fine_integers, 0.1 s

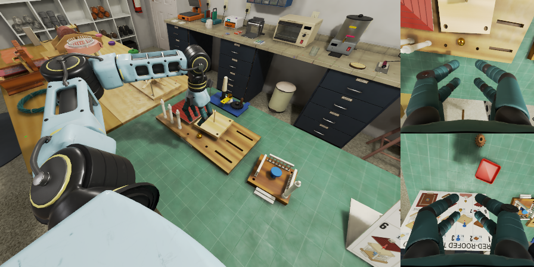R 379 -368 320, 0 0 -100, -17 99 0, 26, tips 19 -22 131, 19 21 131, -19 22 131, -19 -21 131. L 432 370 185, 0 0 -100, 13 -99 0, 26, tips 19 21 131, 19 -21 131, -19 -21 131, -19 21 131. Base. Camera 110 54 590, 49 46 -74, 68 -73 0
37878,-36778,32006,2623,-31302,-65,2629,1867,-2150,13143,1857,2099,13061,-1857,2151,13134,-1857,-2110,13095,43226,37043,18547,31317,2032,25,2591,1896,2097,13133,1857,-2113,13135,-1857,-2080,13106,-1857,2074,13087,0,0,0

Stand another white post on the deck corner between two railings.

37885,-36792,31991,2622,-31299,-50,2604,1867,-2146,13146,1857,2069,13053,-1857,2143,13139,-1857,-2141,13087,42843,44077,18387,31432,2041,-21,2552,1896,2093,13136,1857,-2137,13148,-1857,-2051,13114,-1857,2067,13162,7,2,1
